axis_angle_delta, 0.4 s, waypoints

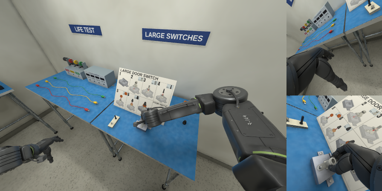R 500 -90 47, 5 3 -100, 100 1 5, 12, tips 12 27 104, 20 54 105, 5 49 105, -8 36 47, -18 35 43. L 416 386 36, 0 0 -100, -100 0 0, 81, tips 13 10 103, 18 -89 104, 3 -90 105, -11 -90 102, -24 -88 86. Base. Head -10 40. Camera 150 -27 568, 75 -13 -65, -17 -99 -1

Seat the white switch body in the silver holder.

right position: 0.0 0.0 -0.1; rotation: 0.68 0.67 0.32 0.1; gripper: 3.4; thumb: 0.0 -2.5 0.2; index: -0.5 2.9 0.1; middle: 0.0 -1.5 -3.2; ring: 0.0 -0.1 0.3; little: 0.1 -0.1 0.3
left position: 0.0 0.0 0.0
base: 0.0 0.0 0.0
head: -0.1 0.0
